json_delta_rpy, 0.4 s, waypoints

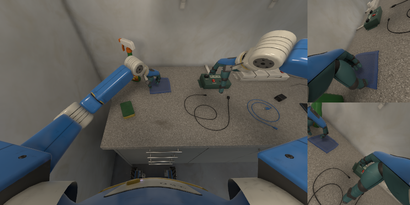R 505 -288 1121, 0 0 -100, 100 0 0, 96, tips 15 -12 123, 21 106 124, 4 106 125. L 644 -12 966, 3 -3 -100, -72 69 -5, 39, tips 15 -19 124, 21 -74 126, 4 -74 125. Base. Camera 128 -3 1472, 60 -1 -80, -1 -100 0

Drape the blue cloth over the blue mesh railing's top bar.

{"right": {"position": {"x": -0.3, "y": 0.2, "z": 0.2}, "rotation": {"roll": -0.1, "pitch": -0.1, "yaw": 0.0}}, "left": {"position": {"x": -0.7, "y": 0.9, "z": -37.8}, "rotation": {"roll": 0.0, "pitch": 0.0, "yaw": -0.4}, "thumb": {"thumb_x": 0.1, "thumb_y": 0.4, "thumb_z": 0.0}, "index": {"index_x": 0.0, "index_y": -0.2, "index_z": 0.0}, "middle": {"middle_x": 0.0, "middle_y": -0.1, "middle_z": 0.1}}}
